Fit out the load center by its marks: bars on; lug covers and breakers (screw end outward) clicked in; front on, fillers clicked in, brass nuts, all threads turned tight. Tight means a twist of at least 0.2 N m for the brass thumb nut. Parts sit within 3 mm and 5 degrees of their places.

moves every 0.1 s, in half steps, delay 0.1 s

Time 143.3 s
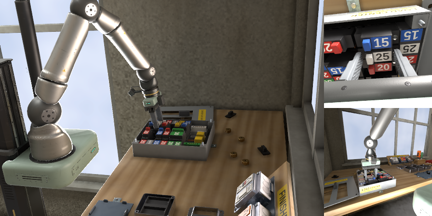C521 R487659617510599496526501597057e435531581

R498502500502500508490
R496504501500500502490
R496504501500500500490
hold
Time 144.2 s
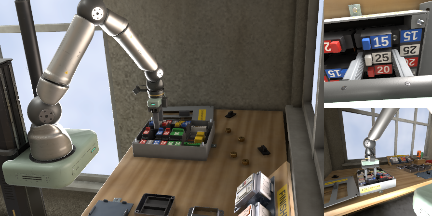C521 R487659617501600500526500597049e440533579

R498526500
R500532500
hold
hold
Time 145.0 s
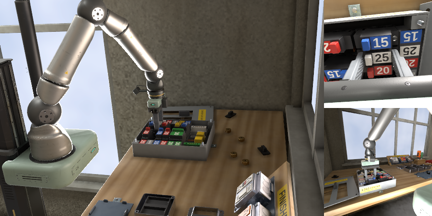C521 R487660617501600499525500597049e440533579

hold
R500492500
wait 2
R500492500500500502510
R500492500500500502508
hold
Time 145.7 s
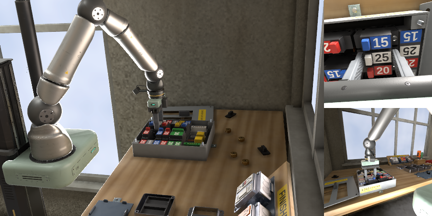C521 R487660617501600500525500597051e440533579

hold
R500488500
R503458503500502498500
R514446526500522498507
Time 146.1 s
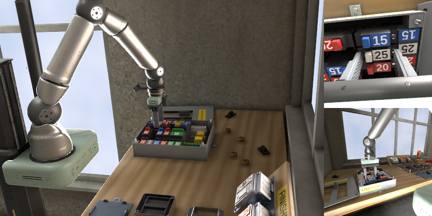C521 R487656617501600500526500597057e439532578

R534458562500550500500
R551478593500572502500
R558492606500584500500
R559504610500588500500
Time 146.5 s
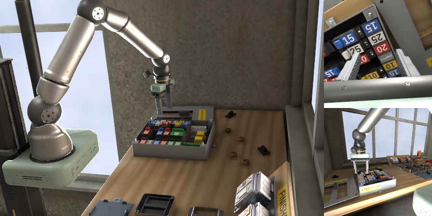C521 R496648632500600499563500578064e438534584

R561512611502590500500
R560518608502586500500
R555520603502582500500
R548524588500570498500
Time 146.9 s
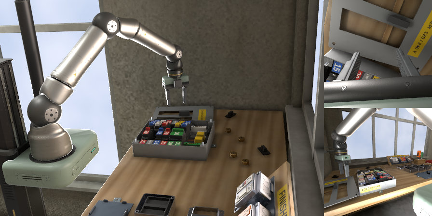C521 R509650657499600499598501521064e446549603

R534524562500550498500
R520518537502530500500
R509508514502512500500
hold
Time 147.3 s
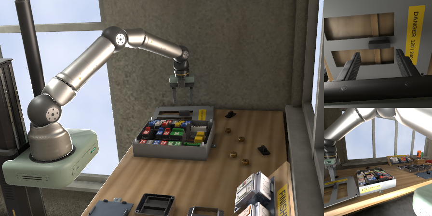C521 R515655669499600499599501488064e450564615

hold
hold
hold
R503522497
R505546497500502498500
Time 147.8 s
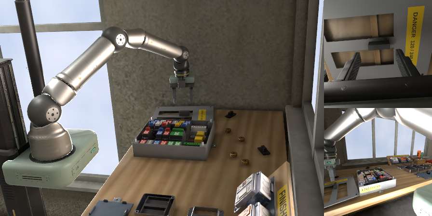C521 R515655669500600500599500488064e450565615

R503556497
R500550500502500500500
R500544500
R500532500
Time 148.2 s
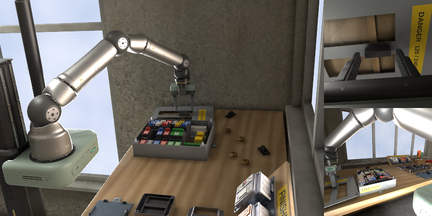C521 R516665668500600500599500487064e452569616

R498516500
hold
hold
R500500500500500500460
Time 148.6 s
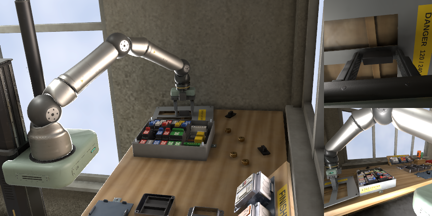C521 R516670668500600500599500487064e453571617

R500500500500500500460
R500500500500500500460
R500500500500500500490
R500500500500500500490
R500500500500500500490
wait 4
R500474500
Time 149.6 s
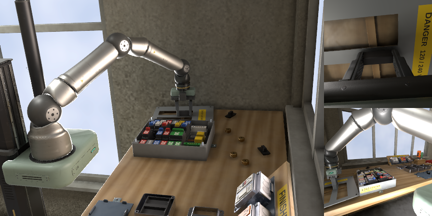C521 R516670668500600500599500487050e453571617

R500446500
R502426500
R500420492
R493422460500502500500
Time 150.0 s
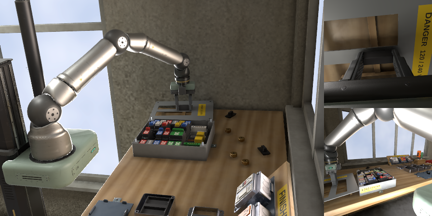C521 R516661668500600500599500487050e451567615

R488430427500504500500
R487450403500506500500
R484470391500508500500
R483486385498506500500
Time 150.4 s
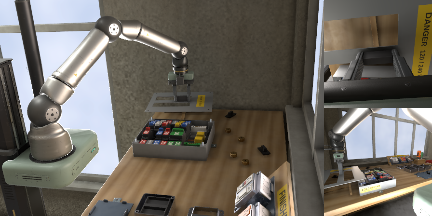C521 R514647657500600501599500485050e446551606

R483494383498506500500
R481502385500508500500
R481506385500508500500
R483512387500506500500
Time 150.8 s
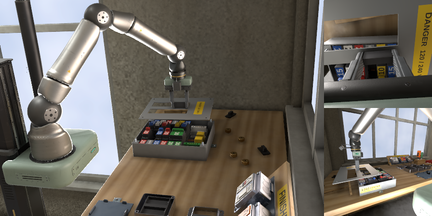C521 R510645628501600501598499479050e441539593

R485516393500506500500e495478450
R485518413e500486461
R489518439498504500500e503494477
R496510470
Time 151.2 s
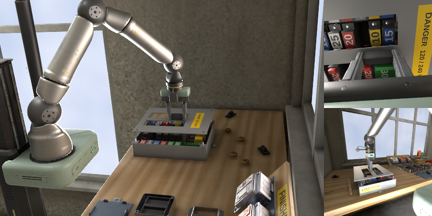C521 R507649607501600501597499476050e439534583

R500502490
hold
hold
R498508500
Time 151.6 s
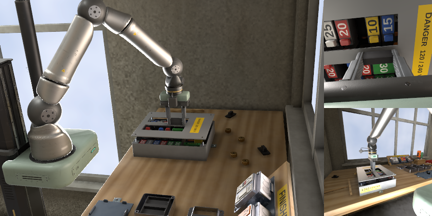C521 R506651601501600500597499474050e439534581

R498520500502498500500
R500522500
R500520500
R498518502
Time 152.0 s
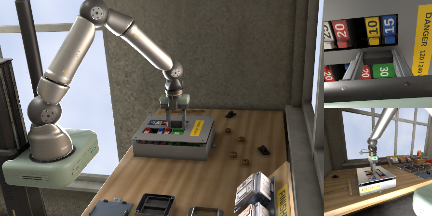C521 R505655601501600501597499475050e441535582

R500516500500500500500
R500506500
hold
hold
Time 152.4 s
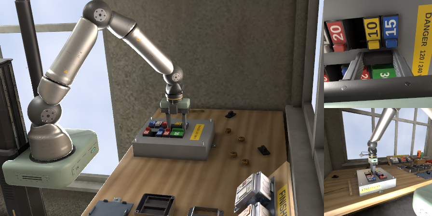C521 R505659601500600501597500475050e443537583

hold
R500500500500500500510
hold
hold
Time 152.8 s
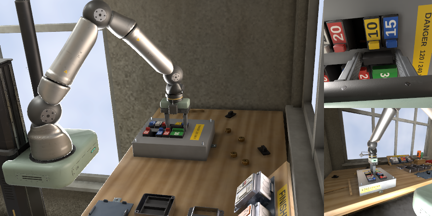C521 R505659602501600501597500475060e443537583

hold
R500496500
R502472500
R510448498500494500484
R546452486501468494500
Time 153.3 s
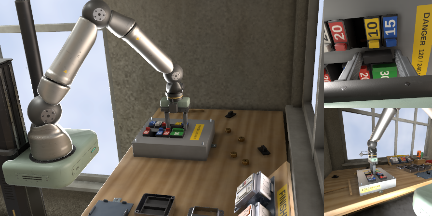C521 R506656601500600501597500475060e442536582

R586472471500440490500
R610494462497426486500
R618506460497420484500
R620514459493418485500
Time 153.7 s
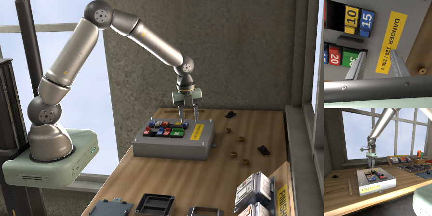C521 R522649596507600502599493514044e447537576

R622518459490418484500
R621522461490418482500
R620524459488418482500
R620526459484420483500
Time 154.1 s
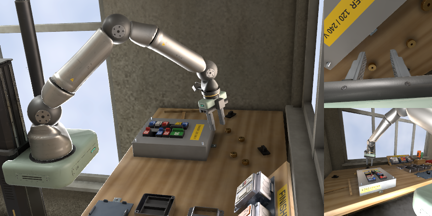C521 R549653587517598503570486570044e462550568

R619528462482422482500
R613530463482424482500
R603530465482432483500
R582528474485448487500
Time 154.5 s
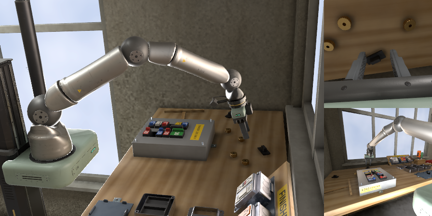C521 R575659578528596504516492598044e476569560

R556526486490464490500
R527516494494480493500
hold
R502498500
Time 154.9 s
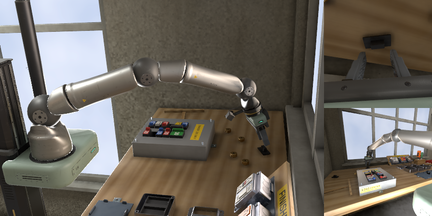C521 R588664574533594505486500599044e482584557

hold
hold
R500518502
R501536504500498500500
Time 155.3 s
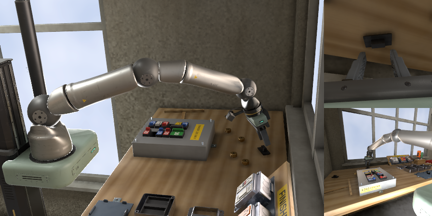C521 R588664574534594505486500599044e482584557

R500538502
R502526500
R500514500
hold
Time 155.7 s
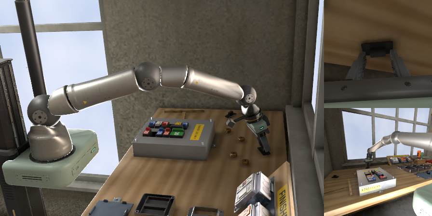C521 R588671574534594505485500599044e483588557

hold
R500500500500500500460
R500500500500500500460
R500500500500500500471
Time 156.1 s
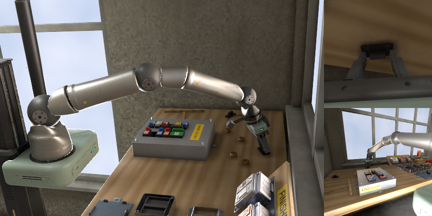C521 R588671574534594505485500599029e484588557

hold
hold
hold
R494474501
R485446507500502500500
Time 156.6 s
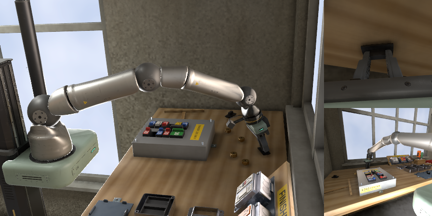C521 R588671574533594505485500599027e484588557

R457432520500506500500
R428438534500508502500
R409448542498512502500
R401460544498514502500
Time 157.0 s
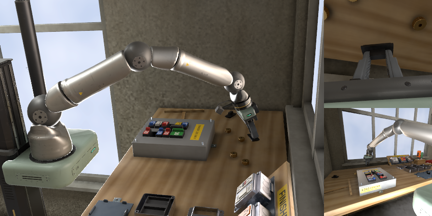C521 R576657580534594503490500600027e477570559

R398470547500514502500
R396474547500514502500e435422531
R396480547500514502500
R394484550500514502500
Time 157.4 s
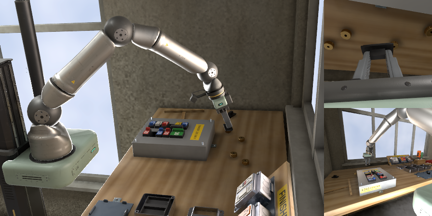C521 R553650590534594500501500600027e462549566

R394486548498514500500
R394488548498514500500
R394492550500514502500
R394494548500514502500
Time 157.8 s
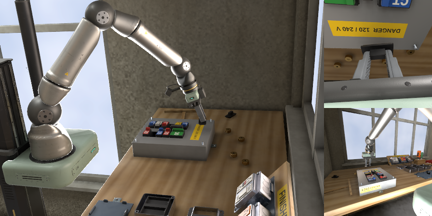C521 R530647601534594496512500599027e447537575

R396498547500514500500
R400500547500514500500
R418504538498512500500
R442508525498508500500
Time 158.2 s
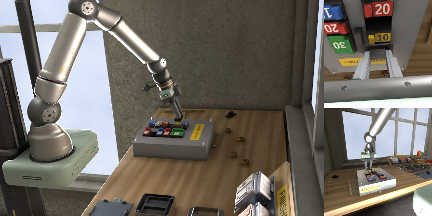C521 R507647611533594493522500597027e432530583

R470508513
R491502504
hold
hold
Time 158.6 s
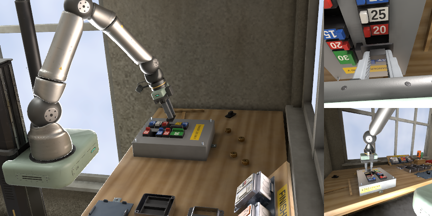C521 R501648613533594491525500597027e427529585

R502518500
R502534498502502500500
R500536500
R500528500
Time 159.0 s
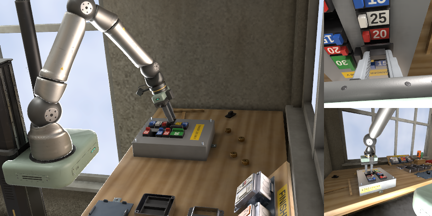C521 R501653613533594492526500597027e429530587

R500526500
R502526500
R502524500
R504530499
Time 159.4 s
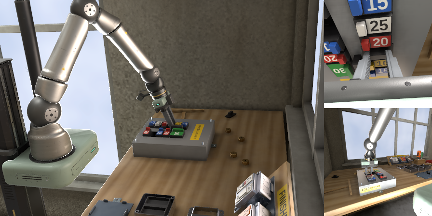C521 R501657613533594492526500597027e432533590

R504532499
R504530499
R504522499
R502512500
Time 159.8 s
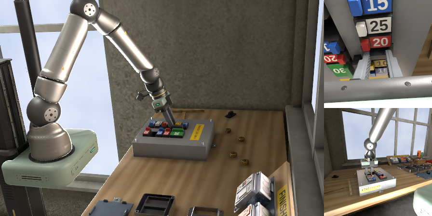C521 R501657613534594492526500597027e432533591

R502508500
R500504500
R500502500
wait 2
R500502500500500502510
R500502500500500502507
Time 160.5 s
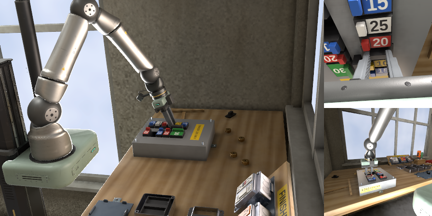C521 R501657613533594492526500597027e431533591

hold
hold
hold
hold
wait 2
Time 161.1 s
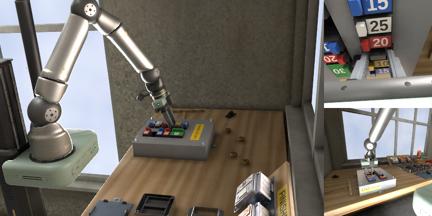C521 R501658613533594492526500597034e432533590

R503486503502502500500
R508462507503504497500
R527454521512520497492
R559468546528544498500
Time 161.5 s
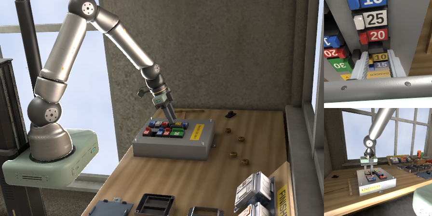C521 R503652614534594493529497596034e430531588

R584488568539562500500
R597500577545572500500
R601506580548576502500
R601512580548576506500e569562524
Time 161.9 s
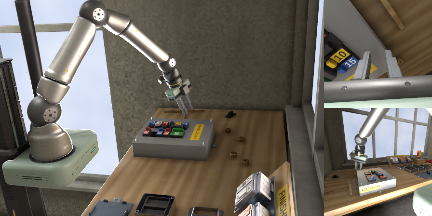C521 R522650629533594505570472566026e438537591

R601516580549576508500e571570523
R601520580547576510500
R600522581548572514500
R600524581549572516500
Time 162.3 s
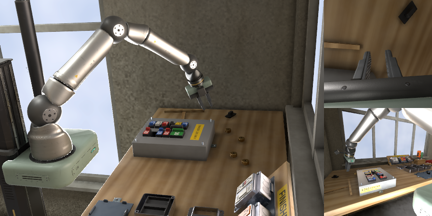C521 R544653647533593520594466504026e453553597

R596524575545568519500
R587524569541562520500
R576524559536554517500
R561524546528540514500
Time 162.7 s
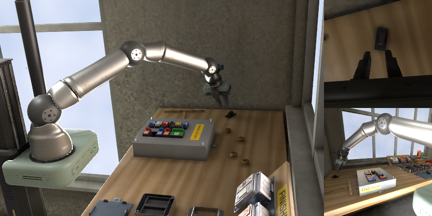C521 R564658663532589533586488450026e467577603

R540522532519528510500
R520514516509514504500
hold
R502500500502500500500
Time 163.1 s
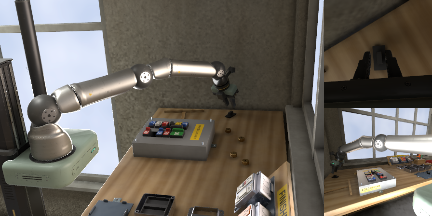C521 R571662669532587538576500435026e473600604

hold
hold
R502494502508500492500
R502488502519500484500
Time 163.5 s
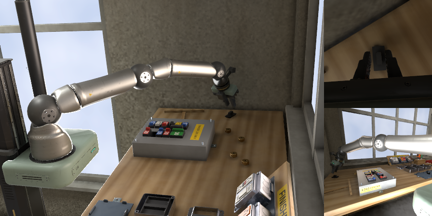C521 R572662669533586539576500435026e473600604

R500492500522500479500
R500514500522500481500
R500520500517500484500
R500510500
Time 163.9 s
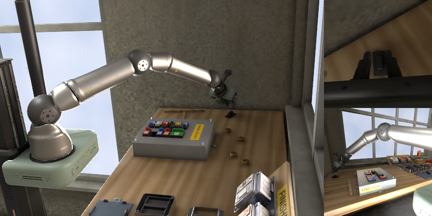C521 R572663669545573552576500435026e472585599

hold
hold
hold
R500518500502498500500
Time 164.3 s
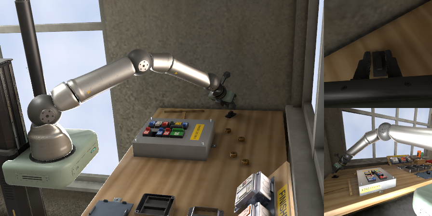C521 R572663669546571553576499435026e473584596

R500536500
R502538500
R500524502
R500514500
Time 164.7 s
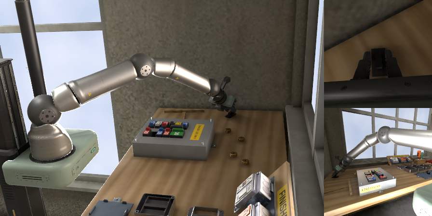C521 R572669670546570554576500435026e475588596

hold
hold
R500500498500500502474
hold
